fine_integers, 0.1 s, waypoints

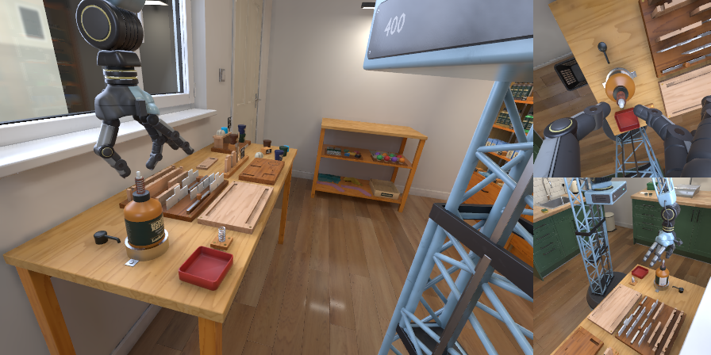R 570 -343 243, -3 -3 -100, -64 -77 4, 38, tips 0 -32 176, 30 124 157, 0 30 178, -30 124 157. Camera 319 220 454, -9 -92 -38, -100 7 7
57031,-34308,24316,29154,-10604,-330,3805,0,-3165,17587,3034,12440,15693,0,2970,17764,-3034,12440,15693

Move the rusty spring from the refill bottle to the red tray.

56967,-34330,23778,29152,-10603,-336,3221,0,-2687,17588,3034,12381,15751,0,2581,17765,-3034,12381,15751
